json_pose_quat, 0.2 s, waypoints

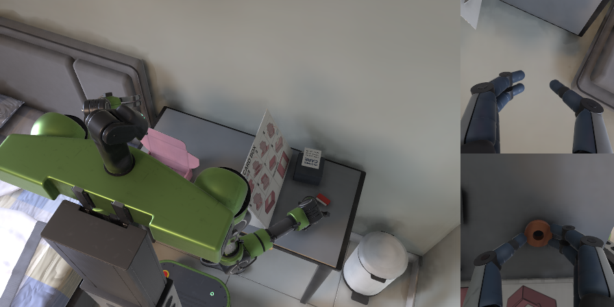R 454 -444 35, 0 0 -100, -100 -7 0, 33, tips 0 -25 145, 12 28 147, -12 24 146. L 533 336 389, 80 -33 -50, 10 90 -43, 40, tips 0 29 145, 12 -28 147, -12 -28 146. Base. Camera -331 -396 1633, 51 19 -84, 36 -93 1
{"right": {"position": [0.454, -0.444, 0.035], "rotation": [0.001, -0.733, 0.681, 0.000], "gripper": 0.033, "thumb": [0.000, -0.025, 0.145], "index": [0.012, 0.028, 0.147], "middle": [-0.012, 0.024, 0.146]}, "left": {"position": [0.533, 0.336, 0.389], "rotation": [0.448, -0.056, 0.865, -0.221], "gripper": 0.040, "thumb": [0.000, 0.029, 0.145], "index": [0.012, -0.028, 0.147], "middle": [-0.012, -0.028, 0.146]}, "base": [0.000, 0.000, 0.000]}

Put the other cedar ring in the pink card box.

{"right": {"position": [0.454, -0.443, 0.067], "gripper": 0.018, "thumb": [0.000, -0.017, 0.142], "index": [0.012, 0.019, 0.145], "middle": [-0.012, 0.020, 0.145]}, "left": {"index": [0.012, -0.027, 0.147]}}
